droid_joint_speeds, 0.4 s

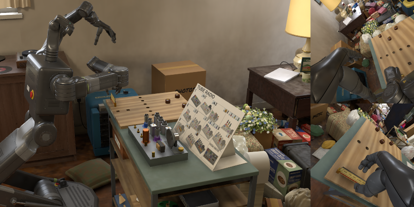R joints 99 -12 -92 87 53 -99 106, 458 168 91, -1 0 -100, 99 -17 -1, 36, tips 15 21 124, 24 72 125, 7 72 125, -10 40 66, -22 39 59. L joints 138 49 -77 111 95 -102 62, 435 194 403, 0 0 -100, -100 0 0, 96, tips 15 12 123, 21 -106 124, 4 -106 125, -13 -107 122, -28 -104 102. Torso joints 163. Base. Camera -415 -1997 1006, 44 81 -39, 88 -47 1

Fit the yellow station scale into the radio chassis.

[-0.01, 0.01, -0.01, 0.00, -0.01, 0.01, 0.00, 0.65, -0.001, 0.008, 0.000, 0.000, -0.004, 0.000, 0.000, -0.004, 0.000, 0.000, 0.000, 0.000, 0.000, 0.000, 0.000, 0.00, 0.00, 0.00, 0.00, 0.00, 0.00, 0.00, 0.00, 0.000, 0.000, 0.000, 0.000, 0.000, 0.000, 0.000, 0.000, 0.000, 0.000, 0.000, 0.000, 0.000, 0.000, 0.000, 0.000, 0.000, 0.000, 0.000]
